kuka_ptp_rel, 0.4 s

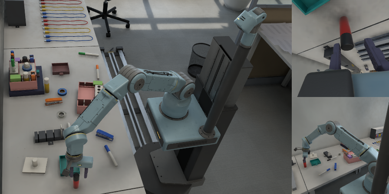R joints -22 56 8 70 -8 52 113, 651 331 91, 6 25 -97, -97 26 0, 46. Torso joints 476. Base. Camera 774 1123 1313, -32 -67 -67, -94 28 16

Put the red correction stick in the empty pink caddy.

PTP_REL {A1 -0.09, A2 0.31, A3 -0.02, A4 0.06, A5 0.15, A6 -0.45, A7 0.13}
